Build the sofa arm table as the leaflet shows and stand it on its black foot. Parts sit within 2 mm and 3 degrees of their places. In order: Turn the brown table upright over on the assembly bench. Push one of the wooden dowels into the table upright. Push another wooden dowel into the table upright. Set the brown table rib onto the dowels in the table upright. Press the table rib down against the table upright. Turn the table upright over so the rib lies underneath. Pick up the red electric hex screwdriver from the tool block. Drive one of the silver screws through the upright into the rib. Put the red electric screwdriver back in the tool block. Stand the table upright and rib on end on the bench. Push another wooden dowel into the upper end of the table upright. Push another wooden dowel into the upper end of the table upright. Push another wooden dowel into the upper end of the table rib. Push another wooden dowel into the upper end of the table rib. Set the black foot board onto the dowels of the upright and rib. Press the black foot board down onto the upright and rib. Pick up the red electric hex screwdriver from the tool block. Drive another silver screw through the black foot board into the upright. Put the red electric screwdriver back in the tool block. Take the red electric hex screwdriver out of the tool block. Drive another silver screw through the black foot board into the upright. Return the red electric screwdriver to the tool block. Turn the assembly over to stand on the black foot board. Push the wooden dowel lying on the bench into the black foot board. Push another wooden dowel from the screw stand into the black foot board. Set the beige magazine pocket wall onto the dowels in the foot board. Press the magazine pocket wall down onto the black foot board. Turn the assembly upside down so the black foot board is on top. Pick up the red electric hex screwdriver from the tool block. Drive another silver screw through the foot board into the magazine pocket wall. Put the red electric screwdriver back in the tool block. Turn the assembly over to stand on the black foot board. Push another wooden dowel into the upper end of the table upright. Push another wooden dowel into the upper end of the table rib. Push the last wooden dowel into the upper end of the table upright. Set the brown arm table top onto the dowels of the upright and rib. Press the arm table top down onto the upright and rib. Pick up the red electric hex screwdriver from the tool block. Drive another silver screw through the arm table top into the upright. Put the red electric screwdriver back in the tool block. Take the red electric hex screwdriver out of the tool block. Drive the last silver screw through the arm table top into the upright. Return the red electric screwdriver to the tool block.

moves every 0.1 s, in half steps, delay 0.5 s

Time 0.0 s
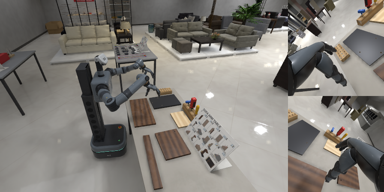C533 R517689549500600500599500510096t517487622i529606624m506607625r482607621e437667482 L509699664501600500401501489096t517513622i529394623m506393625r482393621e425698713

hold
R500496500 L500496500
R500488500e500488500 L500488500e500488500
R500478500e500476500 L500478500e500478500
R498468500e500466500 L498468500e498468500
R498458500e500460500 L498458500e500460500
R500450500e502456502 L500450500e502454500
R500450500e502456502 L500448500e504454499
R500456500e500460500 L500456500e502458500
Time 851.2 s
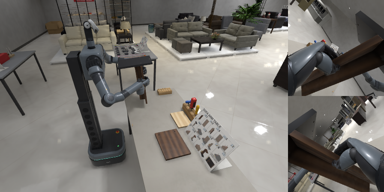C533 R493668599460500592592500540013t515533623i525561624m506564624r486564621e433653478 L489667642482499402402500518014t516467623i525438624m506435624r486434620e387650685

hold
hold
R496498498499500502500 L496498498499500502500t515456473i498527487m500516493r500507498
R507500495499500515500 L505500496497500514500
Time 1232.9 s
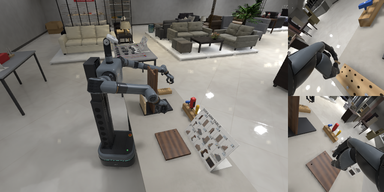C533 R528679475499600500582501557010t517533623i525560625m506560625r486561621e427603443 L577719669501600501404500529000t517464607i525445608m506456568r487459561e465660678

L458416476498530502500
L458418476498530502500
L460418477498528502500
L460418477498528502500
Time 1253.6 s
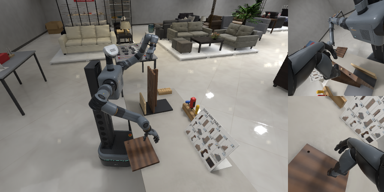C533 R508737456476597493593525526073t517502624i528591625m506591624r483591621e426631439 L509624604497599489529511595007t517470608i525437609m506456575r487460567e479641676

hold
hold
B497500496
B489500484
B478501466
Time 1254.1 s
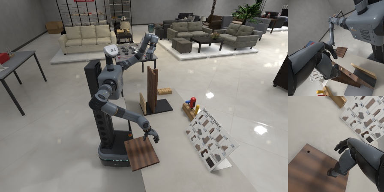C533 R508737456476597494593525526073t517502624i528591625m506591624r483591621e426631439 L509624604497599489529511595007t517470608i525437609m506456575r487460567e479641676

R492498496 L489496496 B467502450
B460502440
L490496495 B456502437
R499498501 B456502437
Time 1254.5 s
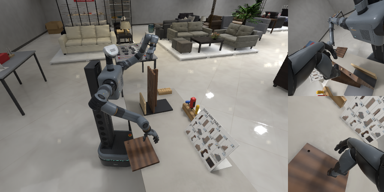C533 R505737454475597494594525524073t517502624i528591625m506591624r483591621e422631439 L509624603497599489531512594007t517470608i525437609m506456575r487460567e478641675

B460502441
B467502451
L504502501 B476501466
R504502501 L504502501 B487500485
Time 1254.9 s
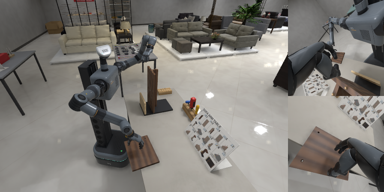C533 R466737441475597498597525508073t517502624i528591625m506591624r483591621e384630441 L495623586495599490547511588007t517470608i525437609m506456575r487460567e480641663

R509500501 L510502504
hold
hold
hold
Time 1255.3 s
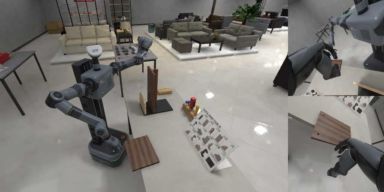C533 R433737436475597502597525493073t517502624i528591625m506591624r483591621e355630446 L484624575494599491559511580007t517470608i525437609m506456575r487460567e480641654

R496500500
hold
hold
hold
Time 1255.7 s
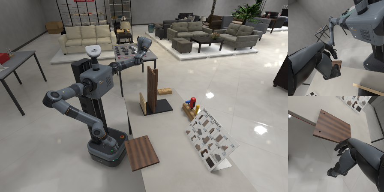C533 R432737436475597502597525492073t517502624i528591625m506591624r483591621e349631448 L483624575493599491560511579007t517470608i525437609m506456575r487460567e479641653

L500500500
Ri500499500m500499500
R504496498503494492500t500506500i499494500m500494500r500495500 L482490496
R516492493510488480500t500512500i499488500m500488500r501489500 L455476489
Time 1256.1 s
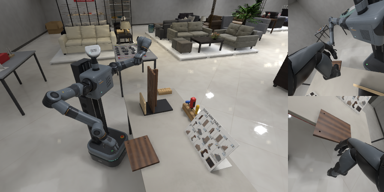C533 R431737436475597502597525492073t517502624i528591625m506591624r483591621e349631448 L482624575494599491560511579007t517470608i525437609m506456575r487460567e479641653

R520492491512484472500t500512500i499488500m500488500r501489500 L438468485
R519492488512484470500t500511500i499494500m500493500r501489500 L433466482
R516492489512484470500t500503500i500495500m500495500r500495500 L449474487
R516494493513486471500t500502500r500496500 L478488494
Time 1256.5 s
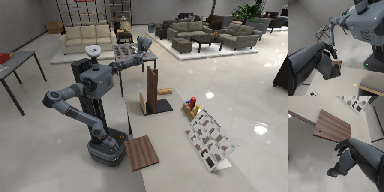C533 R432737436477597503597523494071t517503624i527590625m506590624r484590621e349630448 L481623574493599491560511579007t517470608i525437609m506456575r487460567e479641652

R514494497513486471500t500498500i500499500m500499500
R512496496515486469500t501512498i500494499m500497499
R510496495515488469500t500502500i500499500m500499500
R506498494515488469500t500509499i500494500m500497500e471574501
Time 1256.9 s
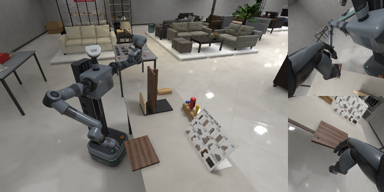C533 R436735434495599509600504505047t517515624i526579625m506579625r485578621e349630448 L470617571494599491560511579007t517470608i525437609m506456575r487460567e479638651

R506498494515488469500t499497501i500502501m500501501e466590505
R504500493515490469500i500502500e472598511
R506500494514492466500m500501500e478598517
R505502496514494466500t500498500e487598520
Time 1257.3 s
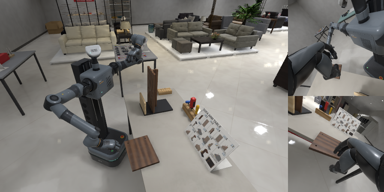C533 R440734433517596520597480515039t517520623i526574624m506576624r485576621e348637447 L469616571493599491560511579007t517470608i525437609m506456575r487460567e480637650

R507502497511494467500e493596526
R507502497509496466500e503596530
R507502497509498466500e509590534
R506502499509500466500e516584536
